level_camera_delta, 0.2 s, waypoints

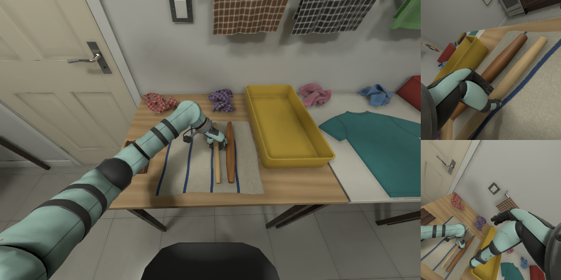R -43 -8 252, 0 100 0, 0 0 100, 81, tips 13 -10 103, 18 89 104, 3 90 105. L 26 521 370, 0 100 0, -99 0 10, 17, tips 12 -23 105, 13 -53 105, 3 -53 105. Base. Head 0 43. Camera 542, 0 78 62, 100 0 0

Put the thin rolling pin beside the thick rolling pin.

R500500500 L501501500500506500485t502472489i504521492m501508497 B500500500
